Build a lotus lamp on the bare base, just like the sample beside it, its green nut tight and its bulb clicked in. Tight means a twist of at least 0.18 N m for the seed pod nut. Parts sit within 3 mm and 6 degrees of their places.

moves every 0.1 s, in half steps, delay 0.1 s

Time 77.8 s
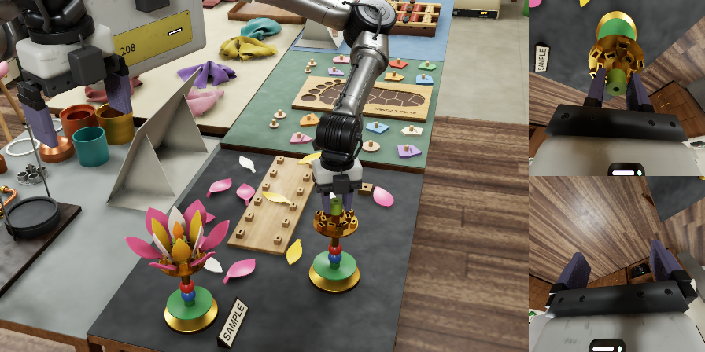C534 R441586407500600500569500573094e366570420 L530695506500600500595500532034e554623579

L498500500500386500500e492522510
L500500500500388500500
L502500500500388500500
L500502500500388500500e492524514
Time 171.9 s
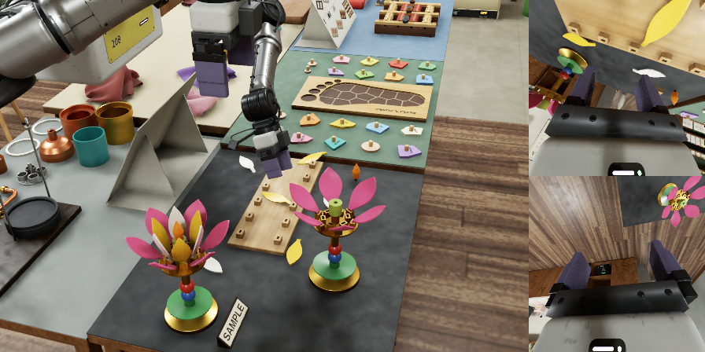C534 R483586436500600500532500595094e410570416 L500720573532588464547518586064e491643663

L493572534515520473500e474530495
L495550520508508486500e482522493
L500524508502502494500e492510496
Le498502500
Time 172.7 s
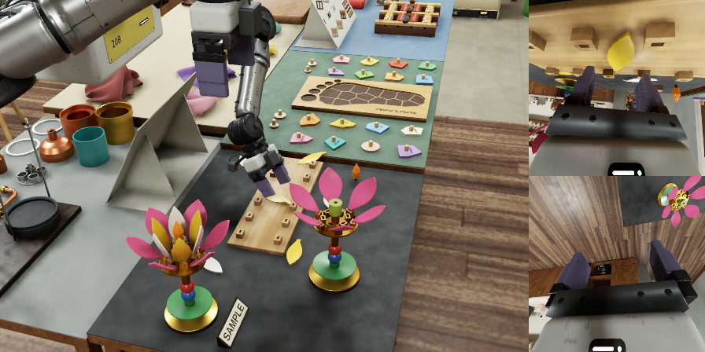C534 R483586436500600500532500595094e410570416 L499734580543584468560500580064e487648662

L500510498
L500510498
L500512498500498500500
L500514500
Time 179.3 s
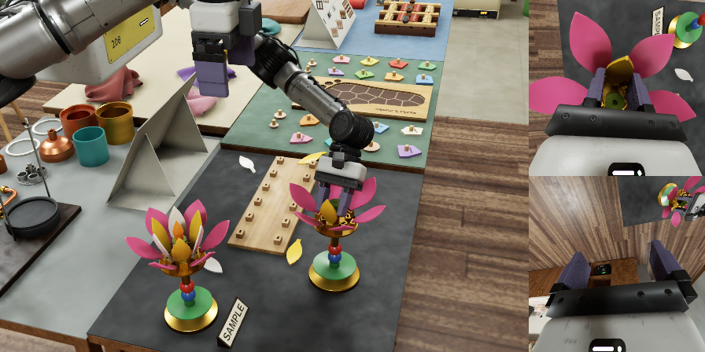C534 R483586436500600500532500595094e410570416 L526694499471577443411501546036e498648595

L500500500500500500500
hold
hold
L500500500
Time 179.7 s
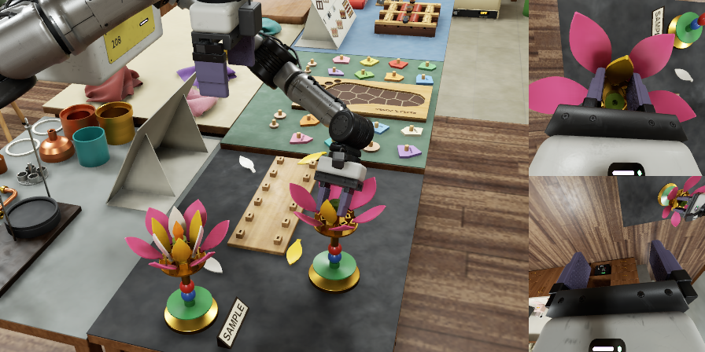C534 R483586436500600500532500595094e410570416 L526694499471577443411501546036e498648595

L500500500500500500511
hold
hold
hold
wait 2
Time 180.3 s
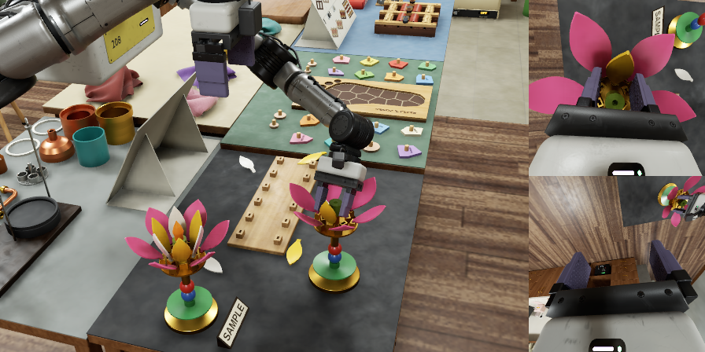C534 R483586436500600500532500595094e410570416 L526694499471577443411501546047e498648595

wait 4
L500500502502500500500
hold
hold
L500496500
L500478500
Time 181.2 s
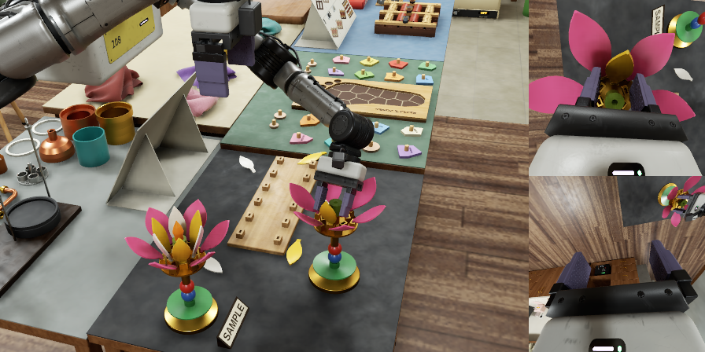C534 R483586436500600500532500595094e410570416 L526694499471577443411500546047e499648595

L502458504
L503442514
L503434528500498500500
L506440558498492500500
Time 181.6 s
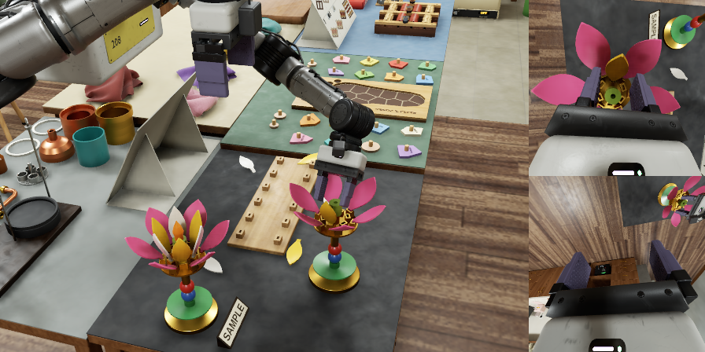C534 R483586436500600500532500595094e410570416 L526684501471577443411501546047e502646601

L511454588496488500500
L512480610496488502500e502508614
L512502614496488502500
L512526612496488502500
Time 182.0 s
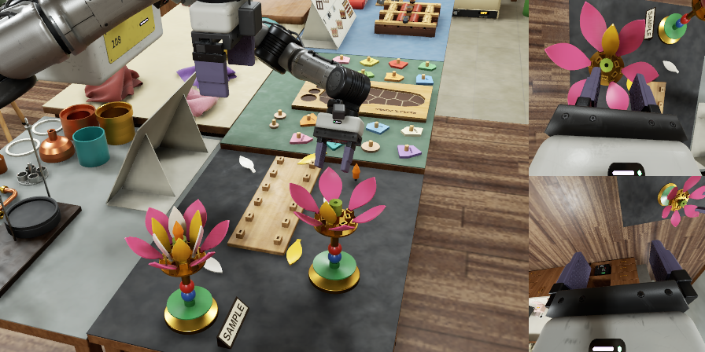C534 R483586436500600500532500595094e410570416 L528676521477576439407502538047e502648625

L510544608494488504500
L510560602494486504500
L513568597494486502500
L511576588496488502500
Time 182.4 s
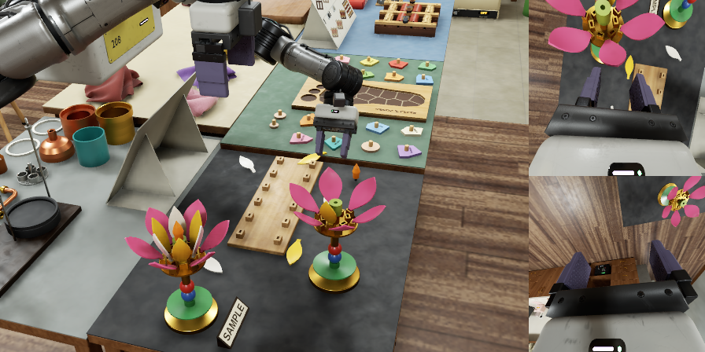C534 R483586436500600500532500595094e410570416 L530687544482573434404502528047e493652645

L509584582496488502500
L509590576494486502500
L509594572494486502500
L510598568494486502500e465518517
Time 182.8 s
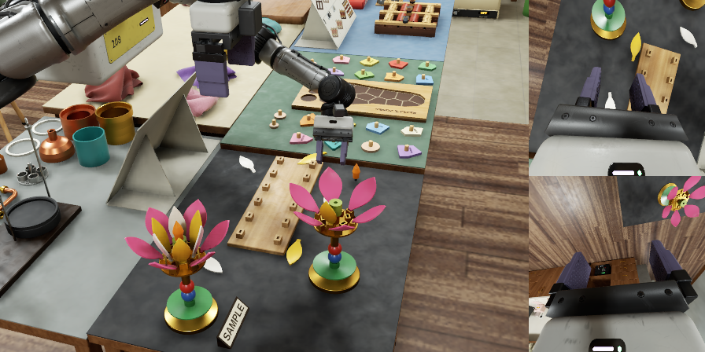C534 R483586436500600500532500595094e410570416 L532705562487570429402501519047e483657653

L508598560494488502500
L506594552496488502500
L505586542496490502500
L503570528498494500500
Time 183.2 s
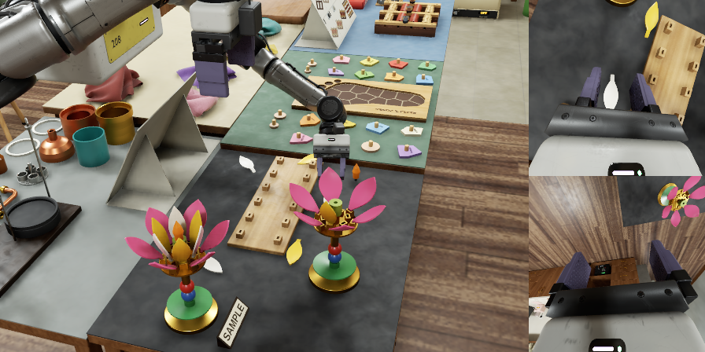C534 R483586436500600500532500595094e410570416 L534726574493566426400500510047e477662652

L501552516500496500500
L500528508
L500510504
hold
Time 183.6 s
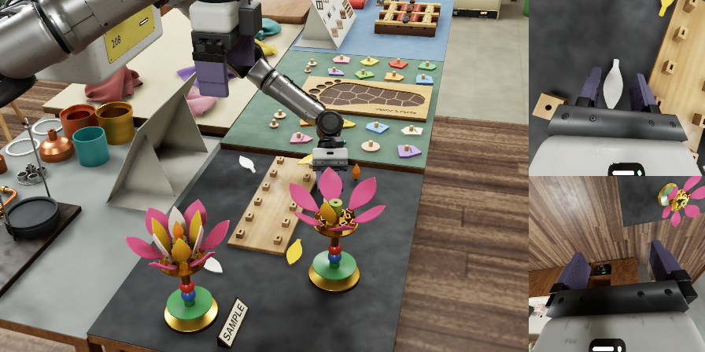C534 R483586436500600500532500595094e410570416 L534735578494566425400500507047e476664648

hold
hold
hold
L502514498
